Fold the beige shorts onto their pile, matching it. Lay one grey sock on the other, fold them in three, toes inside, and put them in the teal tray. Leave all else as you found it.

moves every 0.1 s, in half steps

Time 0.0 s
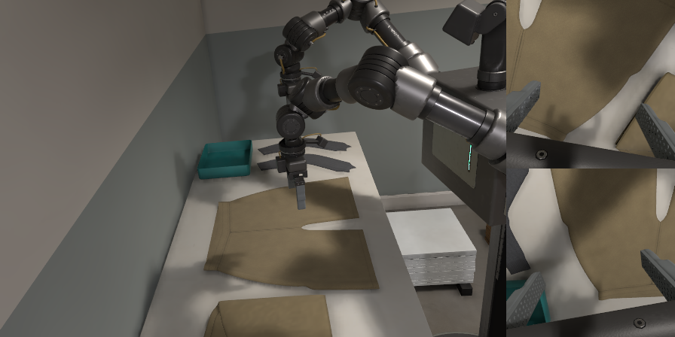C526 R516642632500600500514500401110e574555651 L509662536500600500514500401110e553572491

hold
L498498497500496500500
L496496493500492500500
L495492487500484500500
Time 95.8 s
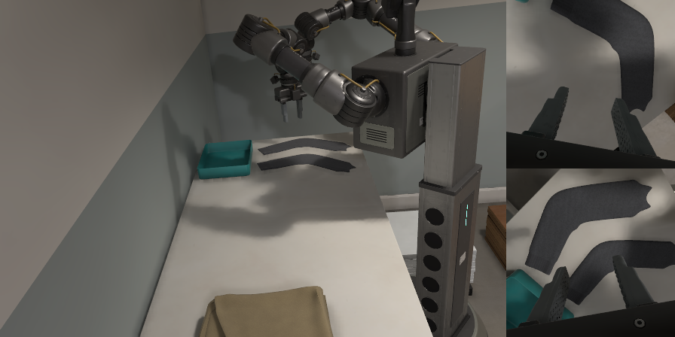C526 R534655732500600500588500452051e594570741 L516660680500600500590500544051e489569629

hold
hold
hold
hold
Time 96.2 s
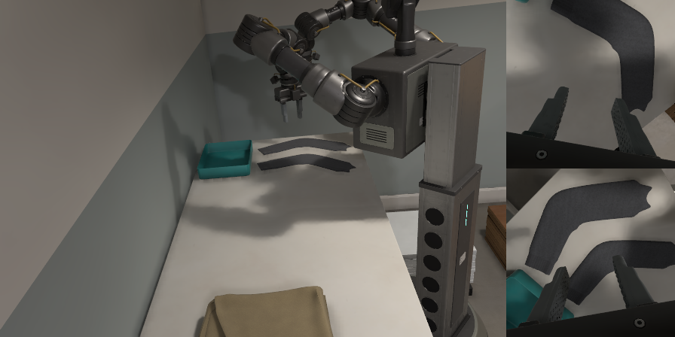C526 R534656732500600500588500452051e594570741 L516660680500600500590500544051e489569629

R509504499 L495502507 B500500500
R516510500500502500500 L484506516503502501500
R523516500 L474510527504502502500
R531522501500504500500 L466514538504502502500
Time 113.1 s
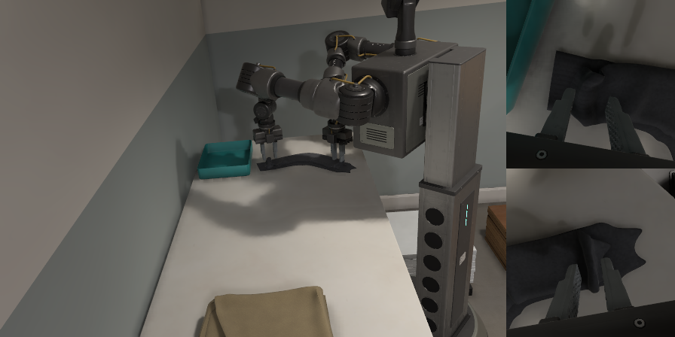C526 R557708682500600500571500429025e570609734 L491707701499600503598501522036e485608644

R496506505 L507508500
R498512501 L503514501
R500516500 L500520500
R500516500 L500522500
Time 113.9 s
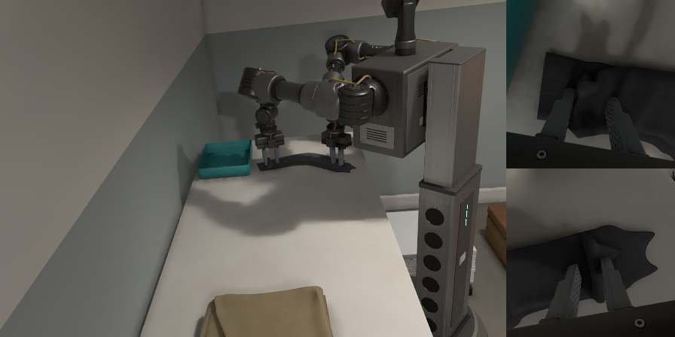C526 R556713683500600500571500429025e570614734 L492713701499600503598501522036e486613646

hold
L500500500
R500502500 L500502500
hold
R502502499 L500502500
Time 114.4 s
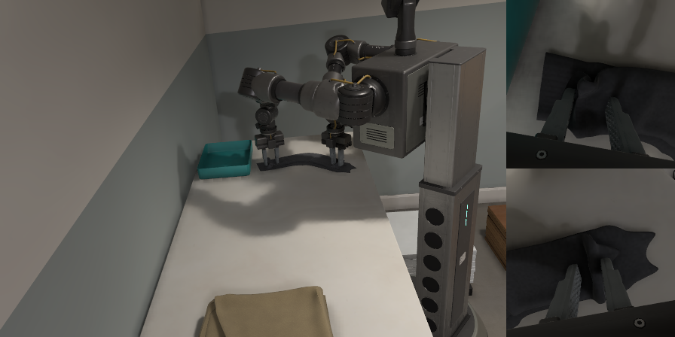C526 R556713683500600500571500429025e570614734 L492713701499600503598501522036e486613646

R502502499 L502502499
L502502499
R500502500 L500502500
R500502500
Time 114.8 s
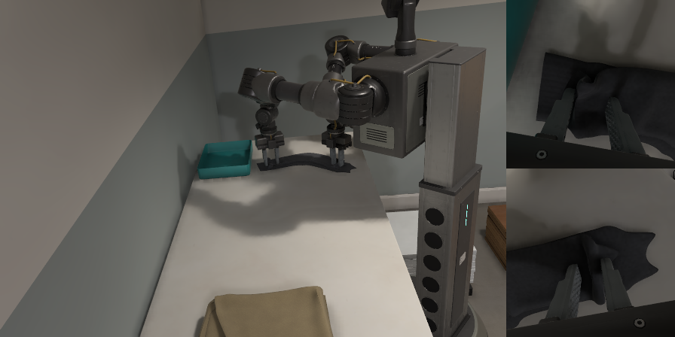C526 R557714683500600500571500429025e570614734 L492714701499600503598501522036e486613646

R502502499500500500505 L500500500500500500504
R502502496 L497496499
R502502496500500500510 L496498498500500500507
R502502496 L496502498
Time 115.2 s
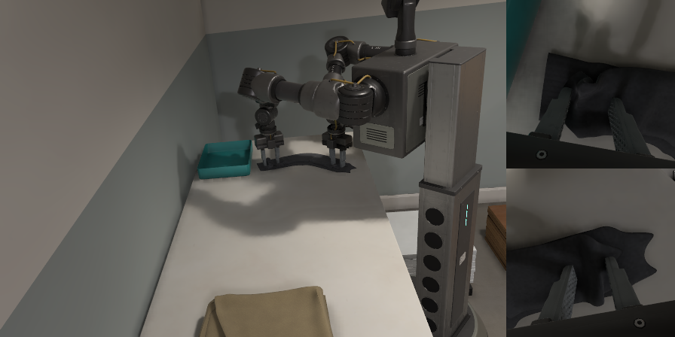C526 R557714683500600500571500429035e570615734 L491713701499600503598501522043e486613645

R504502495500500500505 L496504500500500500504
R505502497 L496502500
R505500497500500500504 L497502499500500500503
R505500497 L496502498
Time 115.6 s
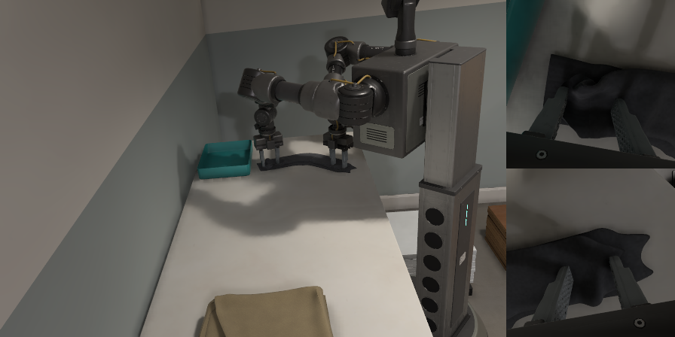C526 R558714682500600500571500429044e569615733 L490714700499600503598500522050e486613645

R504502495500500500505 L496502498500500500504
R504502495 L495502499
R502500496500500500505 L495502499500500500504
R504502495
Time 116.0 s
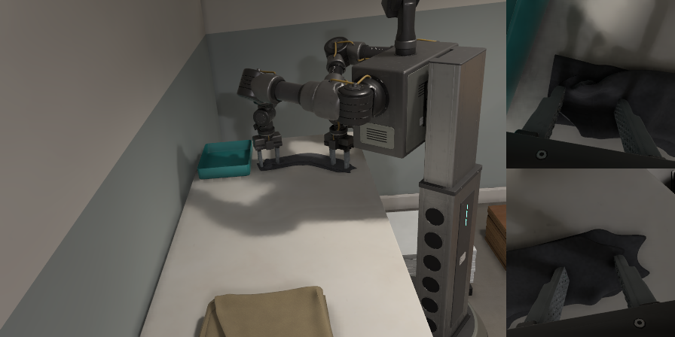C526 R559714681500600500571500429053e569615733 L489714700499600503598500522058e485613645

R504502495499500498505 L497502499498500501504
L495502499
R503502498500500500505 L495502499500500500503
R505502497 L495502499
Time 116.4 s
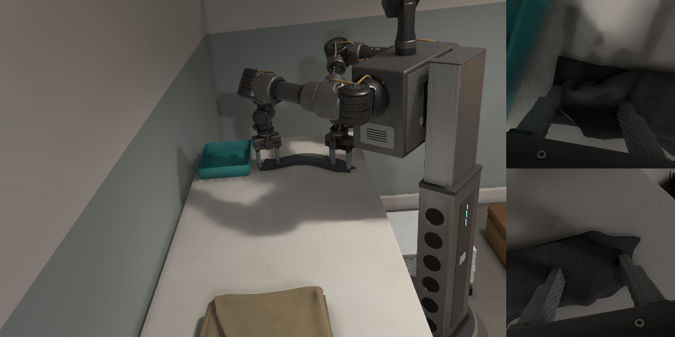C526 R560714680500600500571500429063e569616732 L489714700499600503598500521065e485613645

R504500495
L497502499
R502502499
hold
hold
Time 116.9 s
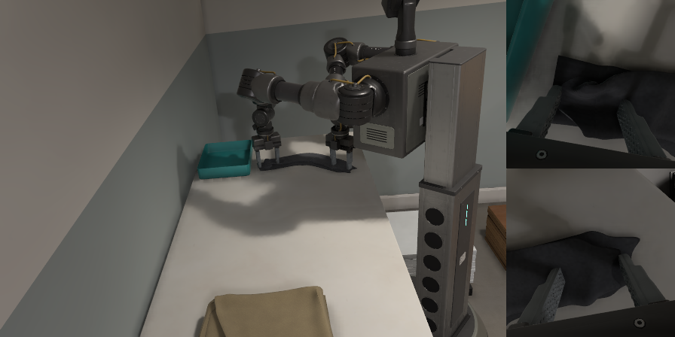C526 R560714680500600500571500429064e568616732 L489714700499600503598500521065e485613644

R500490500 L497490499
R500480500499500498495 L497476499501500502497
R502476499 L498462501
R504476495500500500487 L500456500
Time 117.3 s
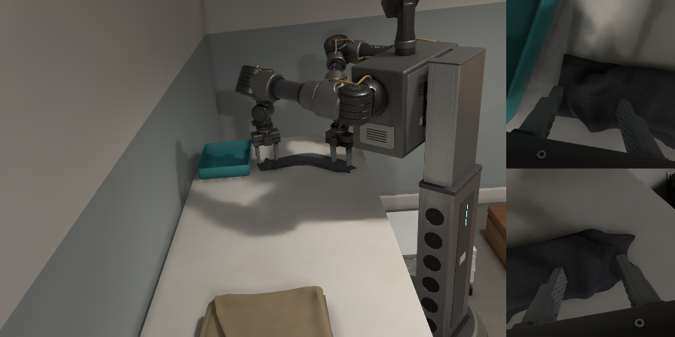C526 R560710680501600500571499429052e569613732 L488708700499600504598501521062e484610643

R507482492 L499454498
R510488490500500500490 L497454495500498500494
R510494490502500503500 L489456488
R510498490505500504496 L480458481499500498494
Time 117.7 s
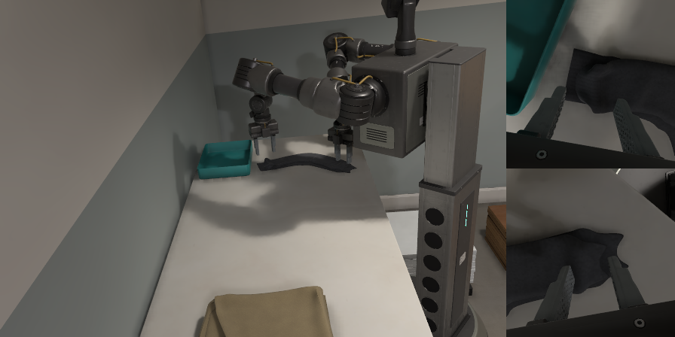C526 R562708677499600501571501430036e568611731 L486699698498600504597501522050e483603641

R507504492504500502500 L477462476
R502506496 L476466474500500500497
R502508499 L474474475
R500510500 L472478475498500501497
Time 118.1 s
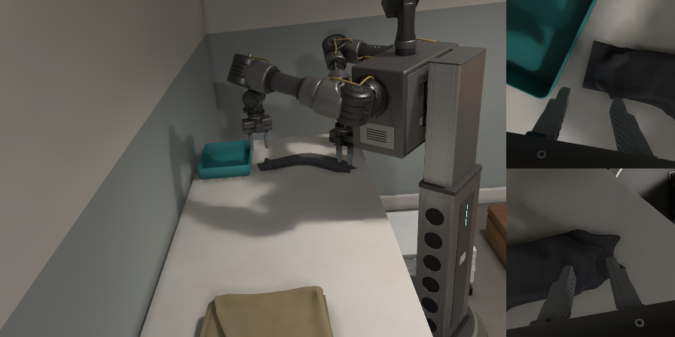C526 R563709677498600502571503429036e566612729 L481692693499600504597501522044e479598634

R500512500 L470482471
R500512500 L468484468500500500496
R500510500 L468488468
R500510500 L465490467
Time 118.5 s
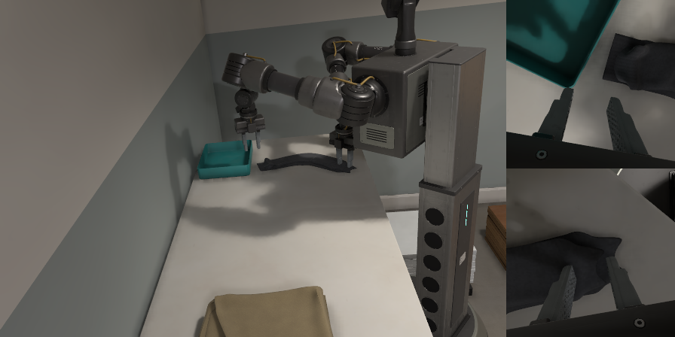C526 R563712677498600502571503429036e566614728 L474689686498600504598501522040e476595628

R500508500 L470494471
L476498479
R500502500 L487498489
hold
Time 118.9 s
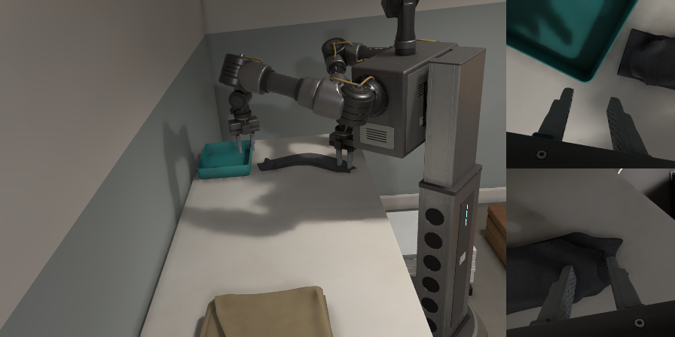C526 R563713677498600502571503429036e566615729 L469688682498600504598501522040e474595623

L500500500
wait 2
R502502499
R502504499
R500506500
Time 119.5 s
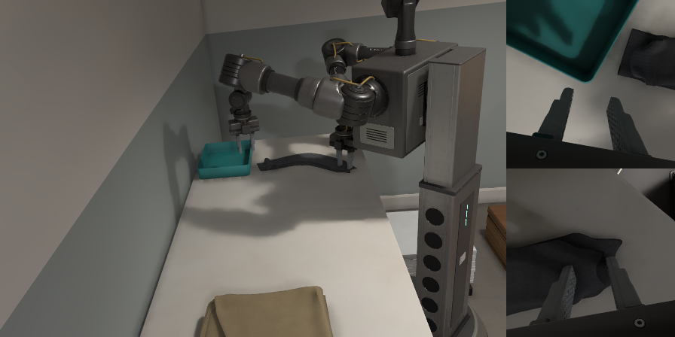C526 R563713676498600502571503429036e566616728 L469688682498600504598501522040e474595623

hold
R500504500
R500506500
R500506500
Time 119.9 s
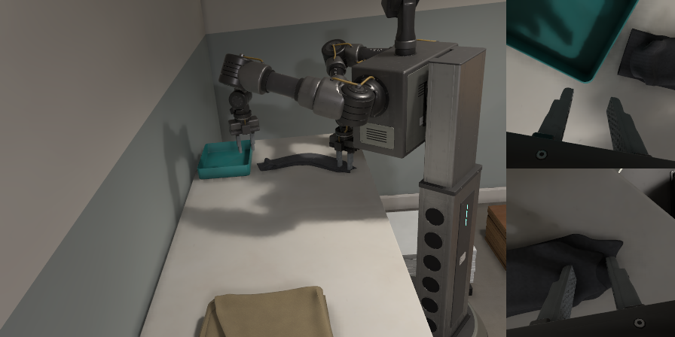C526 R563714677498600502571503430036e566617728 L469688682498600504598501522040e474595623

R500506500500500500495
R499506503
R499504503500500500491 L500500500
R498504504
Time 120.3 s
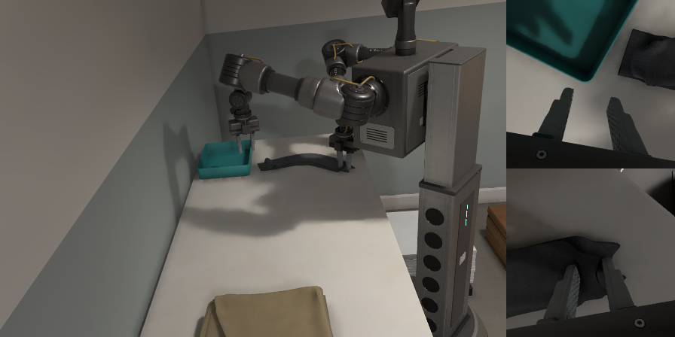C526 R562714677498600502571503430028e566617728 L469688682498600504598501522040e474595623

R498506501500500500493
R498506504
R499504503499500498496
R498504504
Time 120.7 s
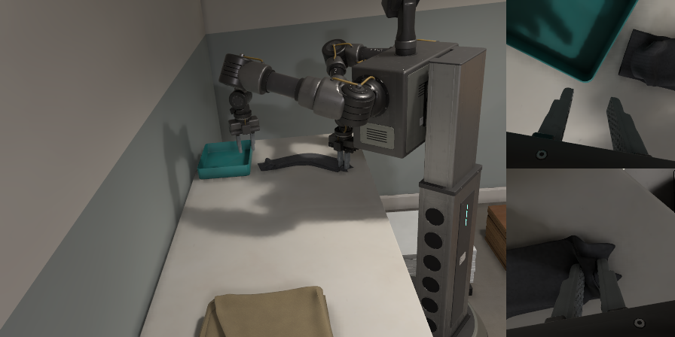C526 R562714678498600503571504430017e566617729 L469688682498600504598501522040e474595623

R497506502499500498495
hold
R499504503500500500496
R498504504
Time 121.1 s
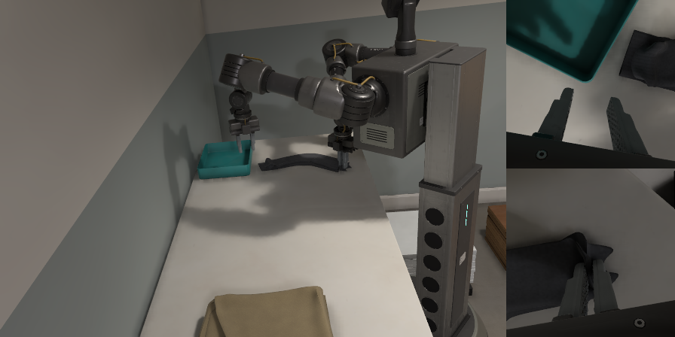C526 R561714678498600503571504430008e567616729 L469688682498600504598501522040e474595623

R498506504499500498497
R498506504
R498504504
R496506505
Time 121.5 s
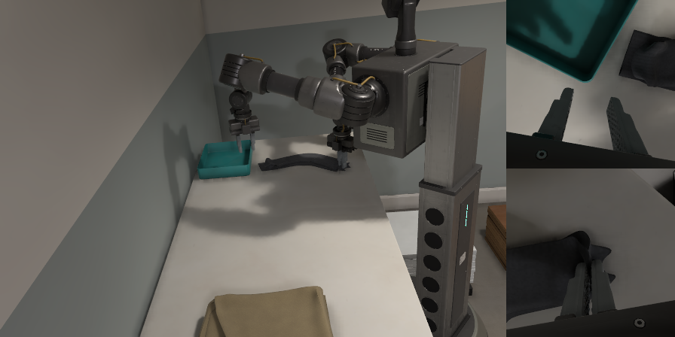C526 R561714678498600502571503429005e567616730 L469688682498600504598501522040e474595623

hold
R498504504500500500490
hold
hold
hold
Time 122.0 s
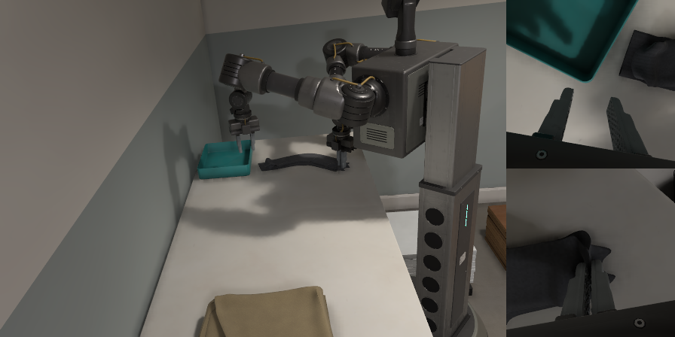C526 R560714679498600502571503430005e567616730 L469688682498600504598501522040e474595623

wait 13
R498498501
R499496503499498498500
R499490503
R498482504496498498500
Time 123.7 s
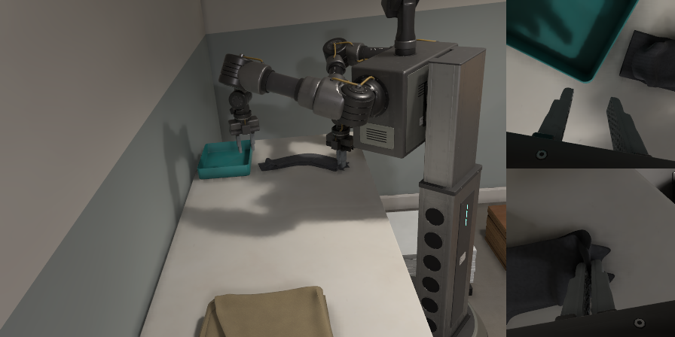C526 R560714679499600502571502430005e568615731 L469688682498600504598501522040e474595623

R496476505496496498500
R493474504496494498500
R491474505495494496500
R491476508495496496500
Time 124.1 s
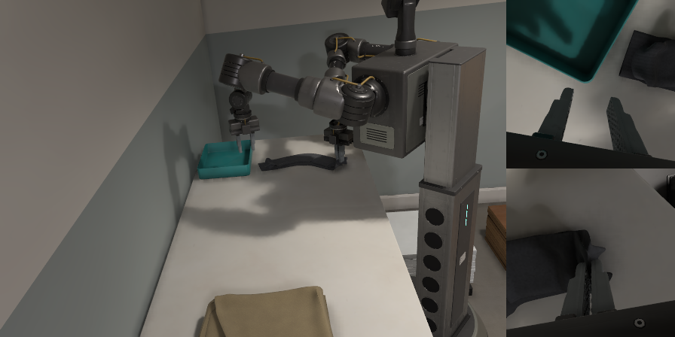C526 R559709680501600499574499432005e570611734 L469688682498600504598501522040e474595623

R491478508497496495500
R489480509497494495500
R487480510
R484482512496496498500
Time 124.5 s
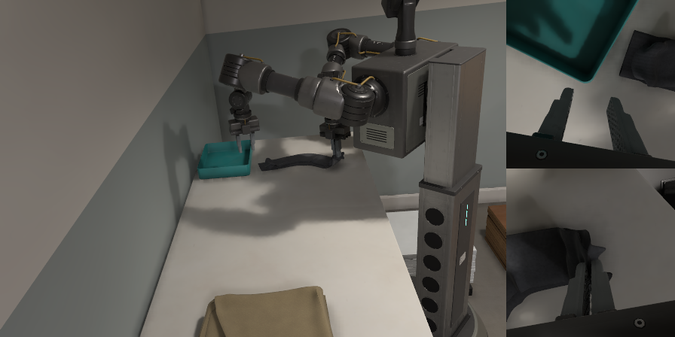C526 R556703682504600496576495435005e572607736 L469688682498600504598501522040e474595623

R483484514495494496500
R481486515497494495500
R481488515497496495500
R480490514496496498500
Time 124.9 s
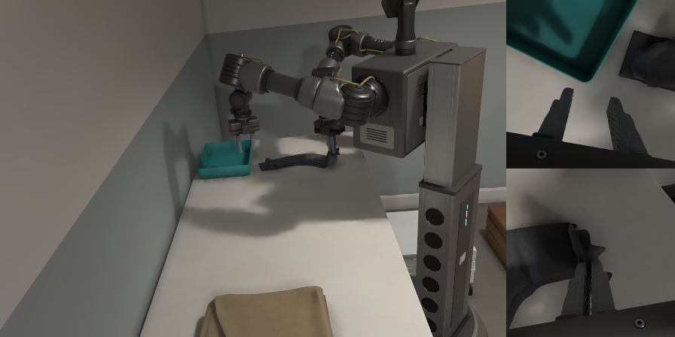C526 R552700686508600494578490438005e574605738 L469688682498600503598501522040e474595623

R480492514496496498500
R480494514497494495500
R478496515497494495500
R478498515498496497500
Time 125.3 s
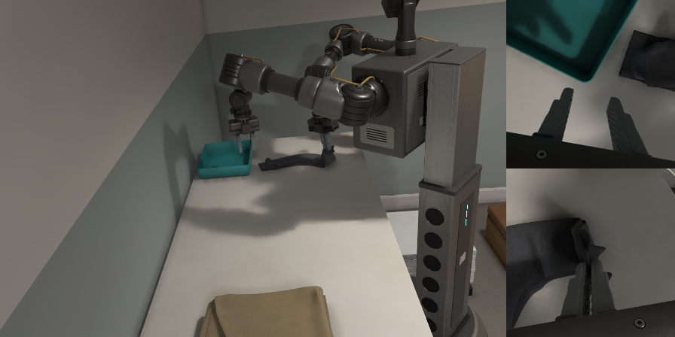C526 R548699688511599492580486441005e574604738 L469688682498600503598501522040e474595623

R478498515498496497500
R478498515497494495500
R477498513497494495500e492494491
R477500513498496497500e492494491
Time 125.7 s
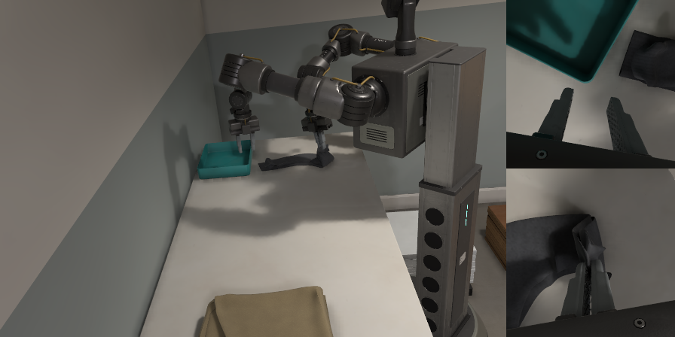C526 R544698692514598490581482444005e573604737 L469688682498600503598501522040e474595623

R476502511498496497500e491498489
R478506510497494495500e489502485
R478510510497494495500
R478514510497494495500
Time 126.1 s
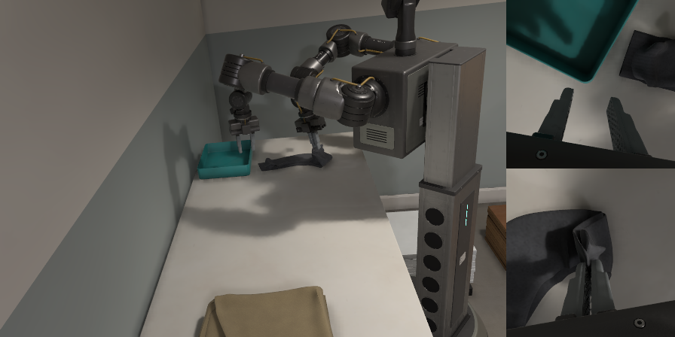C526 R538700694519598488583478448004e571604733 L469688682498600503598501522040e474595623

R480516509497494495500
R482516508497494495500
R485518506497494495500
R487520505497494495500
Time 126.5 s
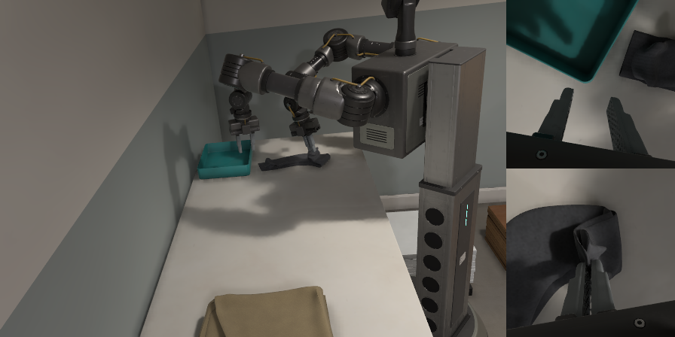C526 R534703696523596487584473452004e567607729 L469688682498600504598501522040e474595623

R489520504498496497500
R491518505498496497500
R493514504498496497500
R497510502
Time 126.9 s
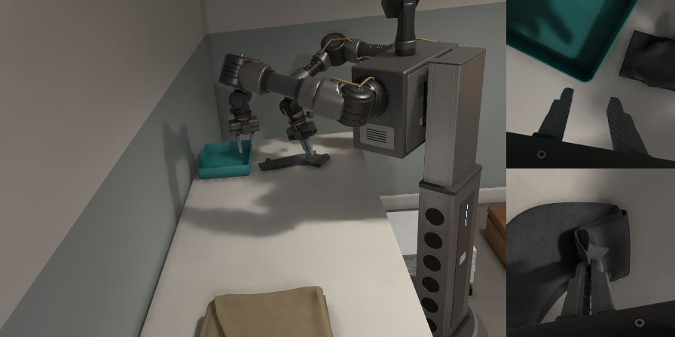C526 R532707697527595486584470456004e565610726 L469688682498600503598501522040e474595623

hold
R500502500
hold
R500500500499498498500
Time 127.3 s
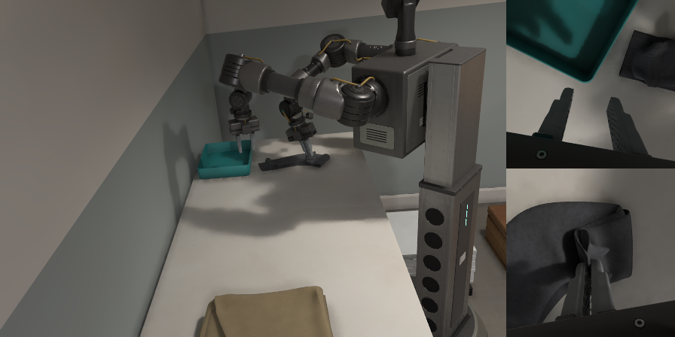C526 R532708697527595486584469456004e564611725 L469688682498600503598501522040e474595623

hold
R500500500500500500500
hold
hold
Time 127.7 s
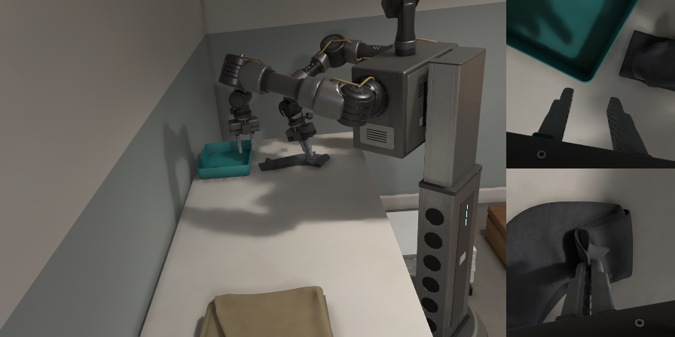C526 R531708697527595486584469456004e564611725 L469688682498600504598501522040e474595623

R501500502499496498500
R499502503498494497500
R498506501
R498508501500498500510
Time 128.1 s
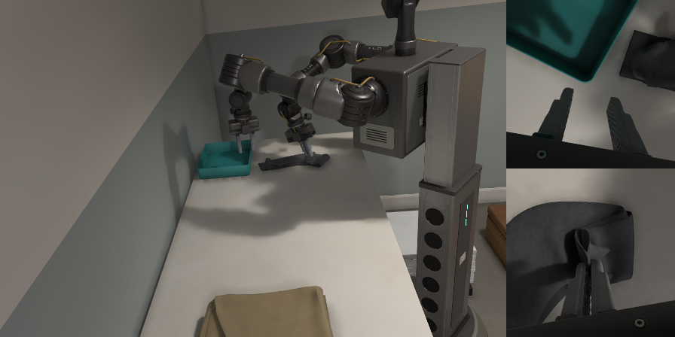C526 R531709698529595486585468459004e563611724 L469688682498600504598501522040e474595623

R497506502502498503509
R495504503504500507514
R493502504503500510500
R491500505504500511520
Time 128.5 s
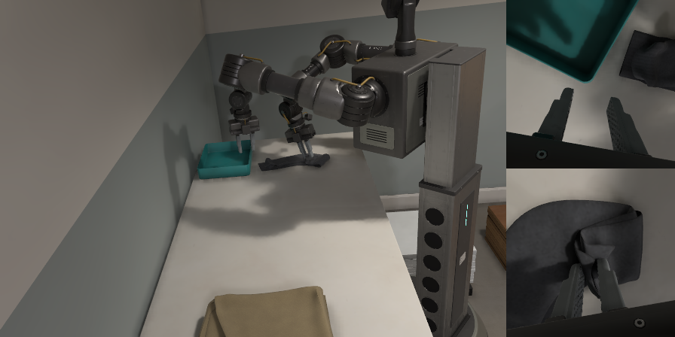C526 R530710699524596488587473458025e564611725 L469688682498600504598501522040e474595623

R490500506505500513500
R488500507507500512508
R487500505507500512500
R486502504505500513500
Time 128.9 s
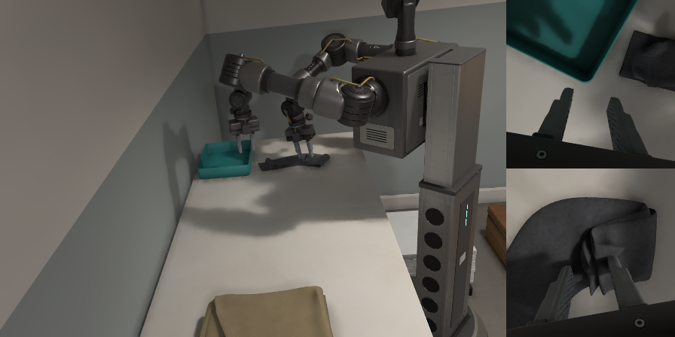C526 R527710700515599493589483457040e565610727 L469688682498600504598501522040e474595623

R485502506505500513500
R484502509505500513500
R483502507505500513500
R483502507505500513500
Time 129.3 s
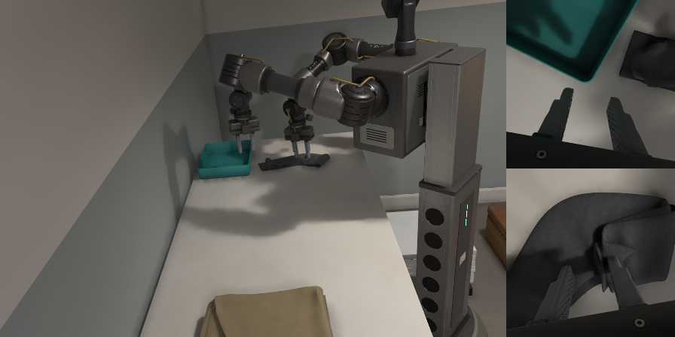C526 R524710701505600497590494457040e567610729 L469688682498600503598501522040e474595623

R484500509506500510500
R484500509505500509500
R483502507503500505500
R483502507
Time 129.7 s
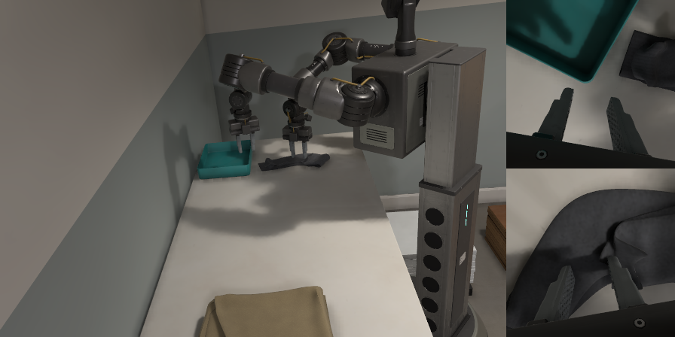C526 R520711703500600500590500457040e567610729 L469688682498600503598501522040e474595623

R483500507
R483500507
R483500507
R483498507
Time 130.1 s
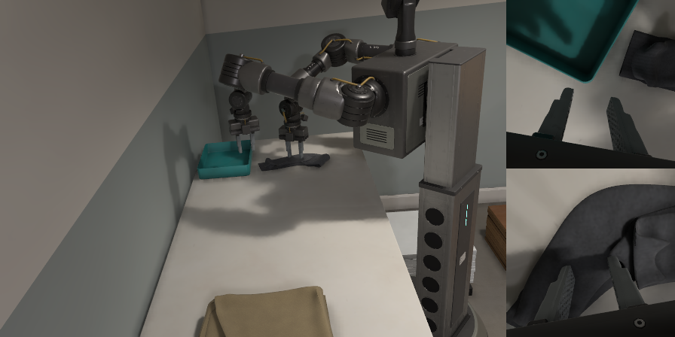C526 R516711705500600500590499457040e565611727 L469688682498600503598501522040e474595623

R485498506
R488498507
hold
R498498501
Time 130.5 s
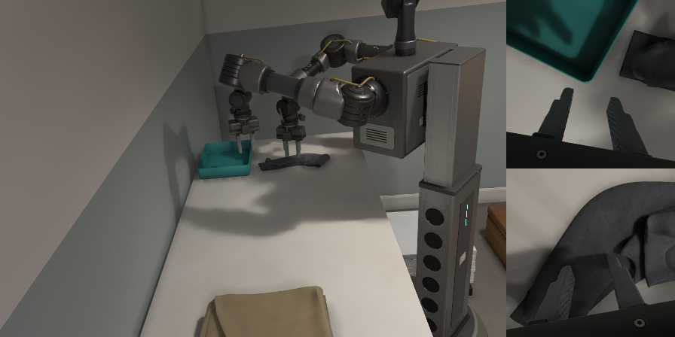C526 R514710706500600500590500457040e565611726 L469688682498600503598501522040e474595623

hold
hold
R502492499500500500497
R506484499500502500493e505478504
R510478497e507476508
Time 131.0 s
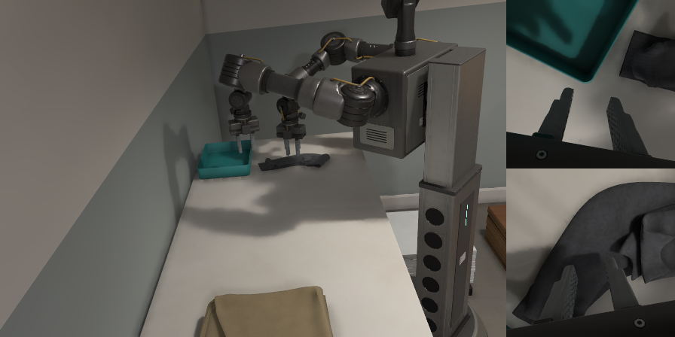C526 R515708706500600500590500456033e565609726 L469688682498600503598501522040e474595623

R514476492500502500497
R517482490500502500500
R521492488500502500500
R523496487499502498500
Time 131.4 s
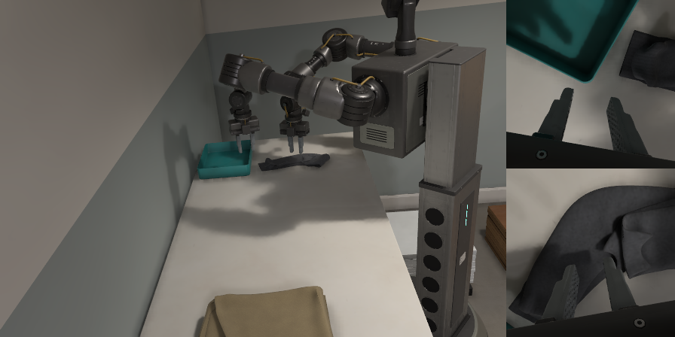C526 R518705704500600500589500455030e567606728 L469688682498600504598501522040e474595623

R527498487499502498495
R530498485499502498500
R533498481499502498500
R533498481499502498500
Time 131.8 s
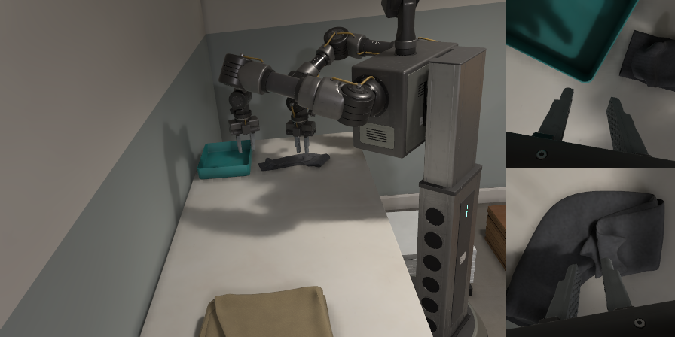C526 R525704700501600499588499453025e568605731 L469688682498600503598501522040e474595623

R531498482499502498496
R529498483499502498500
R530500485498502497500
R530506485e503502505
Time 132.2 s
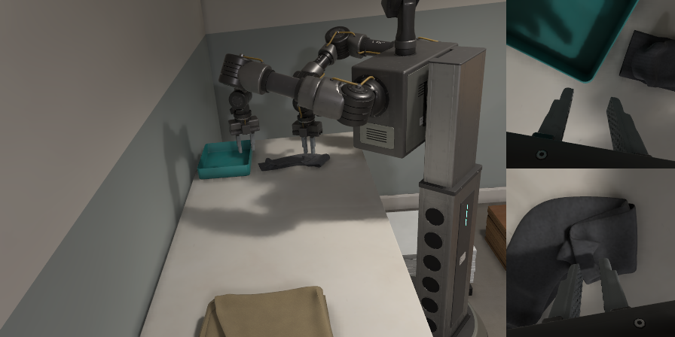C526 R532704696503600498588497452021e570605733 L469688682498600504598501522040e474595623

R527512487e502502503
R519518489
R510524494
R503522498
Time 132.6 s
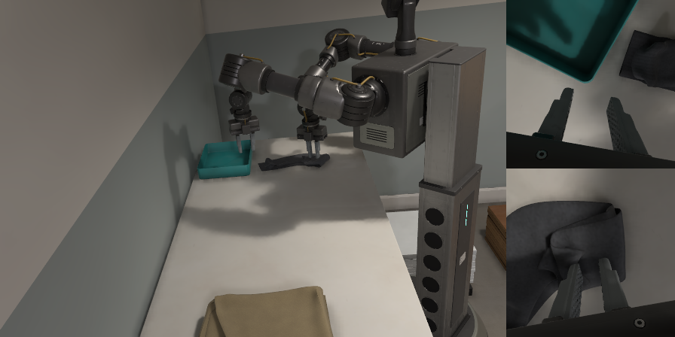C526 R535709694503600498588497452021e570607733 L469688682498600504598501522040e474595623

R500518500
R500510500
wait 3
R500500500
R500502500
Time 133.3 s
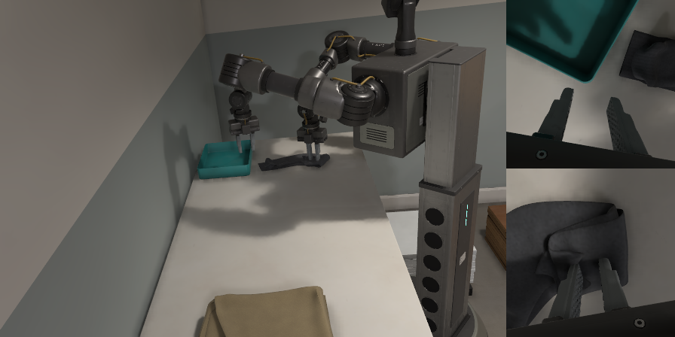C526 R535711694503600498588497452021e570609733 L469688682498600504598501522040e474595623

hold
hold
R502502499
hold
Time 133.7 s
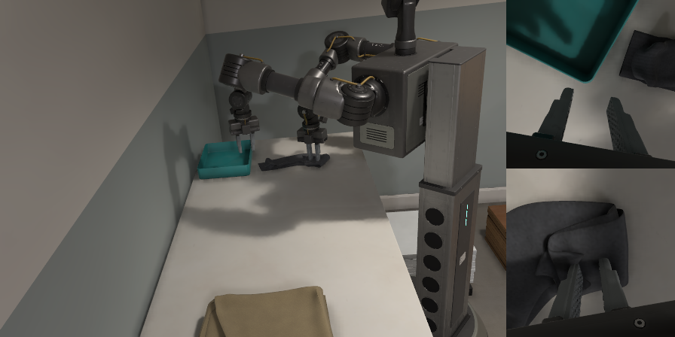C526 R535711694503600498588497452021e570610733 L469688682498600504598501522040e474595623

R500502500
R498500501500500500505
R498500501
R497500502500500500506
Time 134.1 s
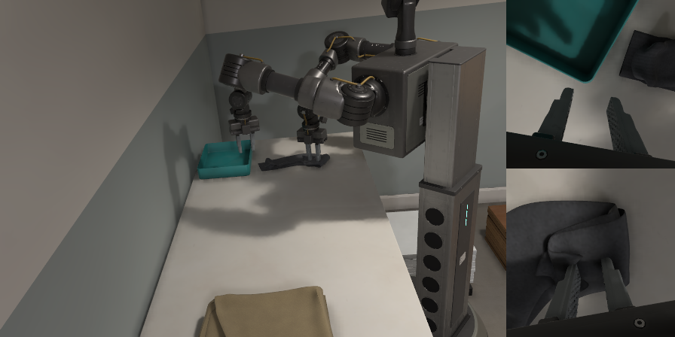C526 R535711694503600498588497452031e569610733 L469688682498600504598501522040e474595623

R495500503
R495500503500500500506
R495500503
R497500502500500500505
